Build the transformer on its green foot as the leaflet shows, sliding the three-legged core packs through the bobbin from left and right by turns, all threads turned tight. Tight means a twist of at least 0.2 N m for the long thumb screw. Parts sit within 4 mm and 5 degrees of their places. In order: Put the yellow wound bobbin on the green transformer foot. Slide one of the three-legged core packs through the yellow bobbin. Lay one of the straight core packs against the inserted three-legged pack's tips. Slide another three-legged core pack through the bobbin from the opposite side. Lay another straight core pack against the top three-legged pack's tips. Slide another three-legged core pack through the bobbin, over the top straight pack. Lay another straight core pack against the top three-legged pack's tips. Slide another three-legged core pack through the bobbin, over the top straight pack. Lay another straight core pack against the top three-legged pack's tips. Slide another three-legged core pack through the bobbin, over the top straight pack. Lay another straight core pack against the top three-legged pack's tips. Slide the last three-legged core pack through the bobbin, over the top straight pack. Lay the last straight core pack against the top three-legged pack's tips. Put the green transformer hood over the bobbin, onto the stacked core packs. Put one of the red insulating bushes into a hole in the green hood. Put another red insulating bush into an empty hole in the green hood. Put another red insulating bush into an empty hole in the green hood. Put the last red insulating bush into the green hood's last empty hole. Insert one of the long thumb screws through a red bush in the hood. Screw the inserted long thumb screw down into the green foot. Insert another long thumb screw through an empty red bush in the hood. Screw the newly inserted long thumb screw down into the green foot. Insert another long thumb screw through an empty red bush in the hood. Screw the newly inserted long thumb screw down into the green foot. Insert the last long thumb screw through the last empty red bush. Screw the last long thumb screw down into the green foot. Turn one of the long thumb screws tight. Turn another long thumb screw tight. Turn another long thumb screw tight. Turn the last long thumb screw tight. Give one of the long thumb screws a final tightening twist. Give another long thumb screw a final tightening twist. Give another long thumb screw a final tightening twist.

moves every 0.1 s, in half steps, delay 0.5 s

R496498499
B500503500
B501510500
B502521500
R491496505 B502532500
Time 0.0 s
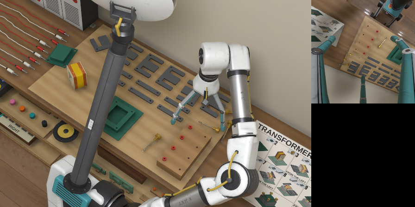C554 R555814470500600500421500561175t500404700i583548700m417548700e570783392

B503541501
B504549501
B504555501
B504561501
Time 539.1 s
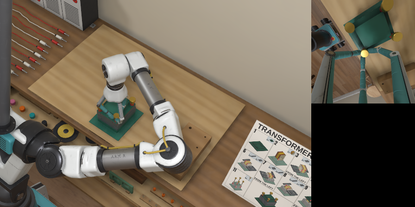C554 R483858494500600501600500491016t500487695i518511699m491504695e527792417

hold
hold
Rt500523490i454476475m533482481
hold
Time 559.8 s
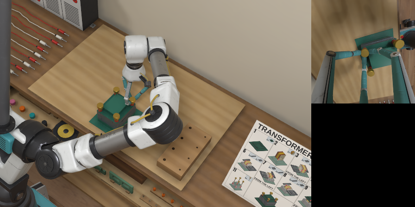C554 R499858518499600500401499488016t500488695i516515698m494508696e518772431

R498494501500500500500t500501500i500500501m500500501
R498492501t500499500i501501500m499500500
R497490499t500499500m499500500
R496478499501504497500t500498499i501500499m499500499
R492466503501506497500t500498500m498501500e496494501
R473462515499510498500t500490502i507501500m488505501e489486518
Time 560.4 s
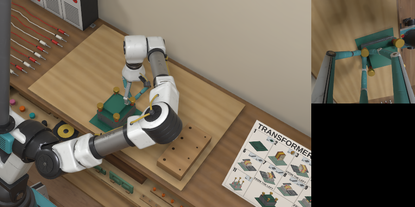C554 R499858518500600500401500488017t500488696i516515698m494508696e517772431

R451468531500514500500t500489503i507500501m487505502e482478540
R426480550500518500500t500491503i504498501m489503502e481482563
R414490558500522500500t500496502m495501502e490500577
R426504548500522500500t500498501m497500501e502518569
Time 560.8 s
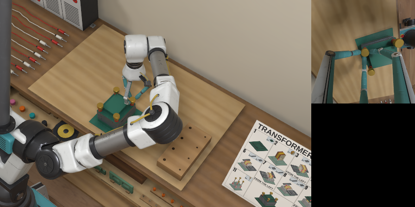C554 R499856518500600500401500489022t500486695i519517698m491510696e517771431

R450512534500520500500t500499500e508522548
R475508515t500499500i500499500
hold
hold
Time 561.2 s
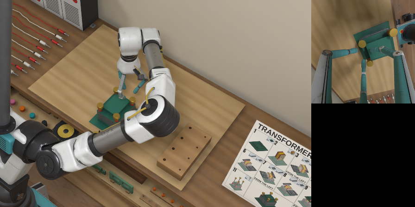C554 R491851523501600500400501498042t500474699i525516699m478514698e513767440

R498498501500502500500
hold
hold
R499508498
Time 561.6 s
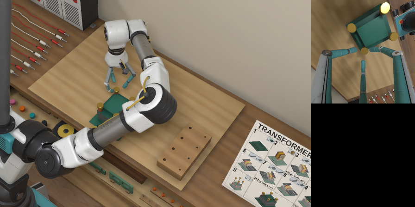C554 R483853529501600500400501508043t500472699i525514699m476514699e514769446

R502518499501500502500
R502526499
R500524500
hold
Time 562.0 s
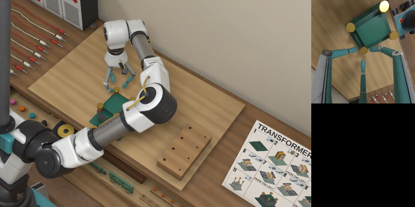C554 R483853529501600500400501509043t500472699i525514699m476514699e514769447

R497506499
hold
Rt500502500i498499500m502499500
Rt500504500i496498500m504498500
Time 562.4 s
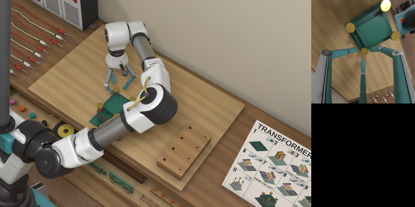C554 R483856529500600500400500509043t500472699i525514699m476514699e515771447

Rt500501500i499500500m500499500
Rt500509498i488493497m511493497
Rt500521493i474485490m526485490
Rt500530489i463478483m537479483
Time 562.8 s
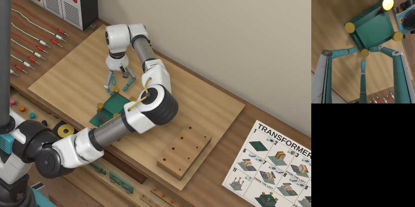C554 R483858529500600500400500509043t500472699i525514699m476514699e515771447

Rt500491503i502501501m490506504
Rt500497502i495497499m499502502
Rt500512497i476486491m517491494
Rt500530488i459476480m537479481
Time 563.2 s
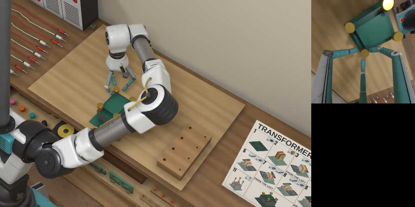C554 R483858529500600500400500509028t500480698i520512699m484509697e515771447

Rt500531486i454473475m539478477
Rt500529487
Rt500527487i453473474m537480478
Rt500527488
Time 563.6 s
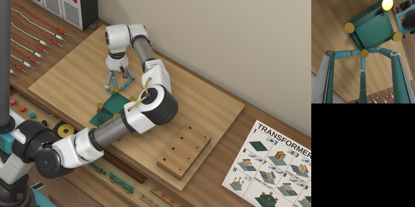C554 R483858529500600500400500509023t500483698i519511699m488507698e515771447

Rm537481478
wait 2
R497496499501510497500
R499496498501520497500e503504497
R499496498502526499500i454473475m537482478e509514497
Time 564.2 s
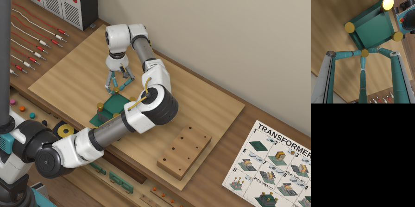C554 R483858529499600500400499509016t500488696i519511699m492504696e515771447

R501496496500526500500e515522499
R501496496500520500500
R499496496i452476475
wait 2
R499496496499508498500i451478474m536478478
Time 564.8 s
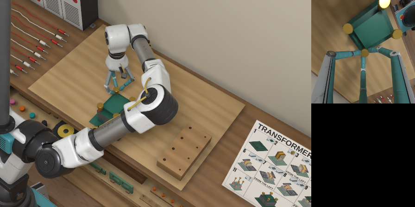C554 R483858529500600500402500519016t500488696i520510699m493505696e516773447

R498496494499516498500
R500496494500522500500e501502497
R500496494502522499500
R500496494500516500500t501526489i450480474m535477478
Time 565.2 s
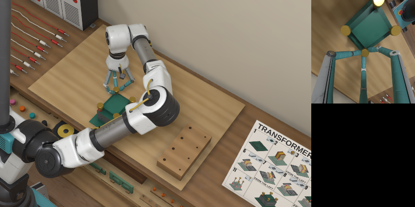C554 R483858529500600500403500526016t500488696i521509699m493507696e516773447

R498496494
Rt501524489i448482474m534475478
hold
hold
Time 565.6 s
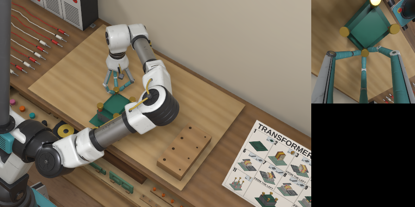C554 R484858529500600500406500534017t500488696i521509699m493508696e516773446

R498496494499506498500t501524490i447483474m534474478
R497496492499512498500
R497496492499518498500t501524490i446484474m534473478
R497496492500518500500
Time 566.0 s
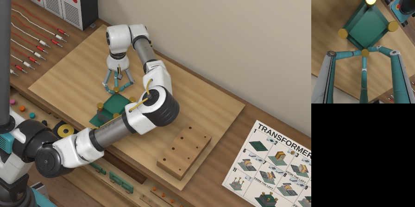C554 R484858529499600500408499539017t500489696i521509699m494508696e516773446

Rt501524489i445486473m533472477
R497496492500508500500t501524490
Rt501524490i445487473
R496496495t501524490
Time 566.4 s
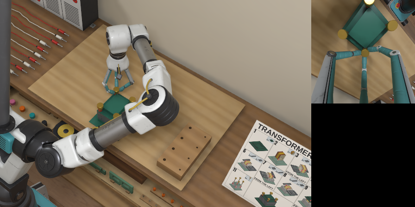C554 R484858529500600500410500543017t500489696i521509699m494508696e516772446

Rt501524490m534471477
Rt501518493i459483482m527479484
R497496497t500506498i484496496m509492496
R497496499501500497500t500499500i500501500m499500500
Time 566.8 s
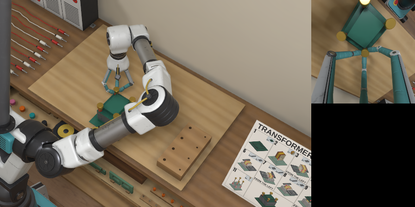C554 R484858529499600500412499548017t500489696i521510699m493508697e515772445

Rt500499500i500501500m499501500
Rt500498500i501501500m499500500
R496498501t500498500i501501500m499500500
Rt500493501i504503500m493502500
Rt500490502i505505500m486505501
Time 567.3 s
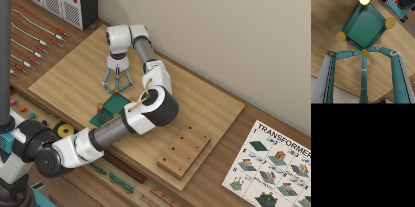C554 R484858529500600500412499548020t500488696i522510699m492509697e515771445

Rt500490503i503504500m488504502
Rt500493502i499501500
R496496499t500496501i497499500
R496484499m499500500
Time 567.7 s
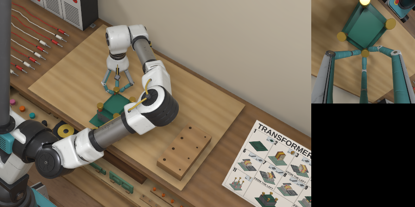C554 R484858529500600501412500548026t500484696i525512699m489511697e515771446

R497468499t500496500i501501500m497501500e503502495
R503446495t500491500i506504500m492504500
R511428488t500487500i511506500m488506500
R525410479
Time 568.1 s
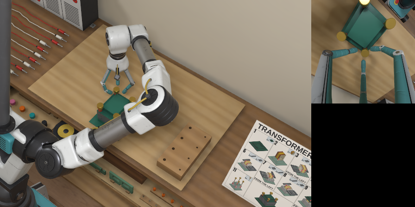C554 R484858529500600501412500548043t500473699i526515700m477515699e515771446

R538398468i505503500e499490454
R547396463e501494453
R547402463
R535424471
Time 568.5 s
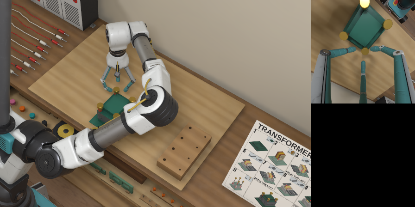C554 R485850528500600501412500548059t500463699i531518700m469518699e514769444

R523446480
R509470490
R503486495
hold
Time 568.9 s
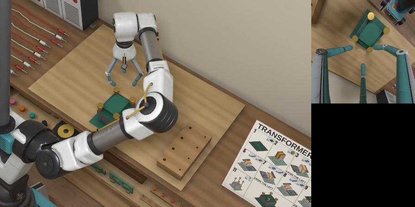C554 R492833522500600501412499548070t500459699i536521699m464521699e514767435

hold
hold
hold
hold
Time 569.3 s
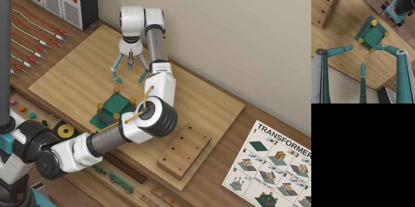C554 R496826520500600501412500548070t500459699i536521699m464521699e513766432

hold
hold
hold
hold
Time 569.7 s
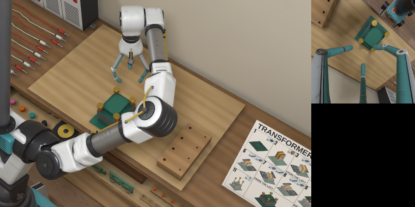C554 R496827520500600501412500548070t500459699i536521699m464521699e513766432

hold
hold
hold
hold
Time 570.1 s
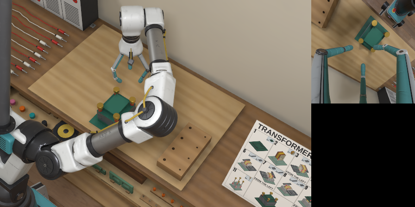C554 R496827520500600501412500548070t500459699i536521699m464521699e513766432

done
